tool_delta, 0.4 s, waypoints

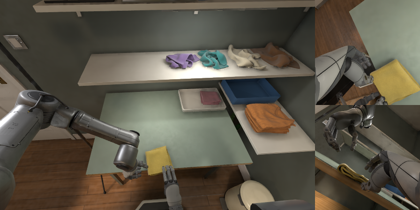R 43 789 194, -13 47 87, -7 -88 46, 45, tips 14 20 134, 25 81 136, 7 81 135, -11 82 132. L -79 744 206, 61 78 14, 76 -63 18, 33, tips 15 -26 134, 25 -75 136, 7 -75 135, -11 -75 131. Base. Camera 1623, 0 76 65, 100 0 0

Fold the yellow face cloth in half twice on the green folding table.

R516494508500500500499t500500500r500500500 L500500500500500500501t500500500m500500500r500500500 B500500500
